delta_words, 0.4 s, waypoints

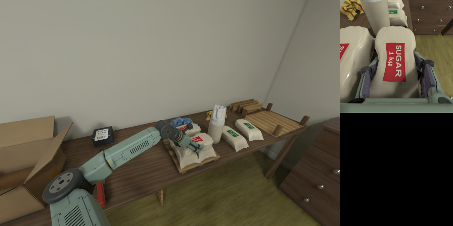R 144 479 505, 69 65 31, 40 1 -92, 74. Base. Camera 593, 0 48 88, 100 0 0

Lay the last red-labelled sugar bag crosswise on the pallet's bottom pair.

R left 1 up 2 close 4 B500500500
